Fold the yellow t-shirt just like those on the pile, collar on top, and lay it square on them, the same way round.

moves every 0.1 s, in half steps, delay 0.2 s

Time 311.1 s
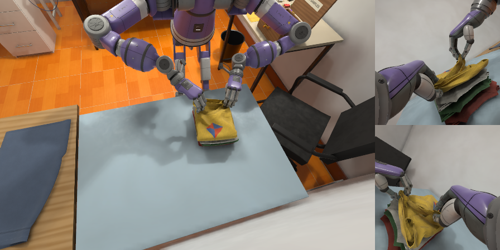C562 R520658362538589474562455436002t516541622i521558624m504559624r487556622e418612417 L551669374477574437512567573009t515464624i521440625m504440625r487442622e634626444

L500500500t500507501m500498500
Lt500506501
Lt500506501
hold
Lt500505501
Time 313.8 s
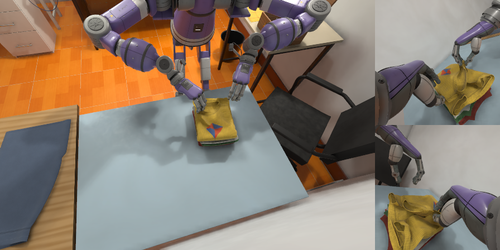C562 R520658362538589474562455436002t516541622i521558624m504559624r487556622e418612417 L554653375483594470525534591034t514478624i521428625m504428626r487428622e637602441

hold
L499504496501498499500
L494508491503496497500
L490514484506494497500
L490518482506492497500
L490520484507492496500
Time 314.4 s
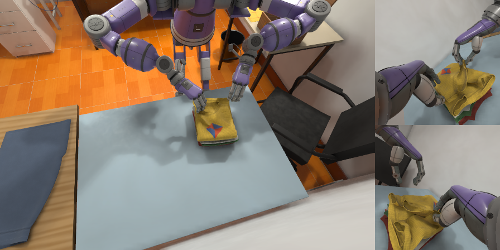C562 R520658363538589474562455436002t516541622i521558624m504559624r487556622e418612417 L553654374484594471524532592034t514478624i521428625m504428626r487428622e635602438

L490520487507492496500
L492520491507492496500
L494522494507490496500
L496522496506492497500
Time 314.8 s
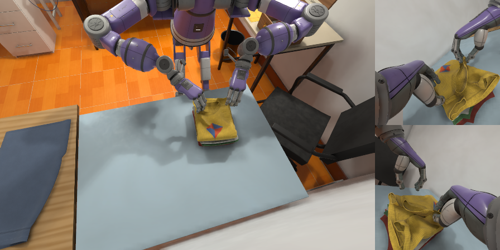C562 R520658362538589474562455436002t516541622i521558624m504559624r487556622e418612417 L551658371489596475519527594034t515478624i521428625m504428626r487428622e631604432

L497522497504496499500e487504487
L500524500504498499500e492502491
L499524501506498500500
L499522501506496500500
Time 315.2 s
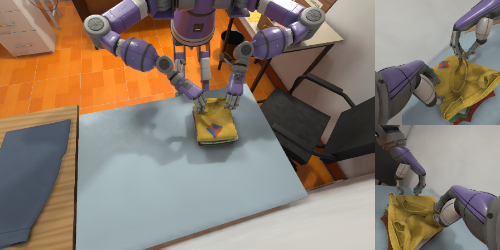C562 R520657362538589474562455436002t516541622i521558624m504559624r487556622e418612417 L551663370492597479515522596034t515478624i521428625m504428626r487428622e628605429

L499516501
L499508501
L500502500501500499500
hold
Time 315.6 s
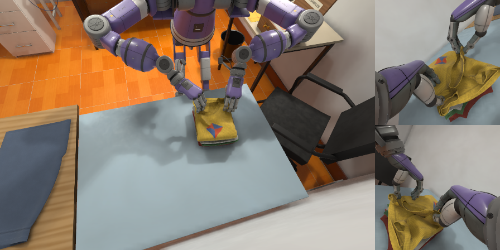C562 R520658362538589474562455436002t516541622i521558624m504559624r487556622e418612417 L550667371492598481513519597034t515478624i521428625m504428626r487428622e627606428

L500500500
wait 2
L500502500497500500500t501498500i500501500m500501500r500504500
L500502500496500501500t501494499i500504499m500502499r500507500
L500502500496500501500t501489498i500506499m500504499
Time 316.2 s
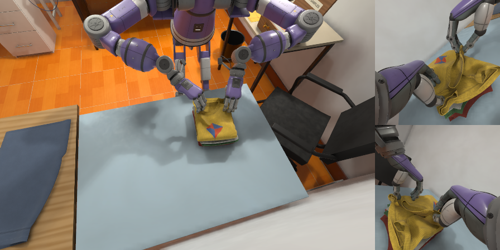C562 R520658362538589474562455436002t516541622i521558624m504559624r487556622e418612417 L550667371493598482513519597034t515478624i521428625m504428626r487428622e627606428

L500500500493500501500t501489498i500506499
L500500500490500501500i500504499m500503499r500502500
L501500499489500503500t500495499i500504500m500503500r500502500
L503502500487500501500i500503500m500503500r500502500
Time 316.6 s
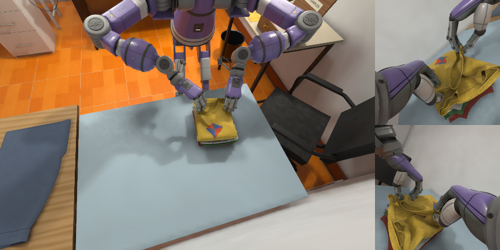C562 R520658362538589474562455436002t516541622i521558624m504559624r487556622e418612417 L550667371492597477513524596019t516467623i521434624m504432625r487434622e628608429

L501502501487500501500t500497500i500503500m500503500r500502500
Lt500497500i500503500m500503500r500503500
L500500500t500497500m500503500r500503500
Lt500497499i500503499r500503500
